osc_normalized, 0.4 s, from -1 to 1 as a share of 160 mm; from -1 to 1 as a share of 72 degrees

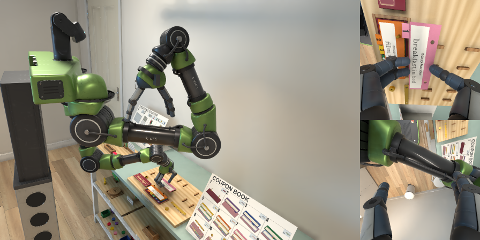R 233 -344 1449, -1 0 -100, 100 0 -1, 126, tips 0 -75 146, 12 74 147, -12 74 147. L 503 16 867, 1 0 -100, 99 15 1, 34, tips 0 26 129, 12 -26 130, -12 -25 130. Base. Camera -66 -999 1707, 50 79 -35, 86 -51 6

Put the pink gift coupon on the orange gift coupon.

[-0.005, 0.001, 0.001, 0.000, 0.000, 0.000, -1.00, 0.000, 0.000, 0.000, 0.000, 0.000, 0.000, 0.000, 0.000, 0.000, -0.263, -0.039, -0.075, 0.000, -0.004, 0.000, 0.69, 0.000, 0.000, 0.000, 0.000, 0.000, 0.000, 0.000, 0.000, 0.000, 0.000, 0.000, 0.000]
